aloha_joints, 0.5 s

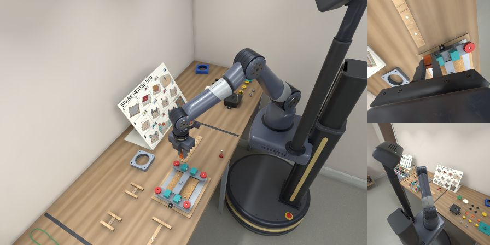R joints -56 50 60 0 70 -27, 383 469 925, 1 0 -100, -99 13 -1, 18. Torso joints 480. Base. Camera 18 1006 1753, 39 -60 -70, -87 -49 -6
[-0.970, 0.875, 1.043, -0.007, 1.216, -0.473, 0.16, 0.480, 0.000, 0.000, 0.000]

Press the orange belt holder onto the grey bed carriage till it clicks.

[-1.118, 1.067, 0.719, -0.002, 1.348, -0.443, 0.00, 0.480, 0.000, 0.000, 0.000]
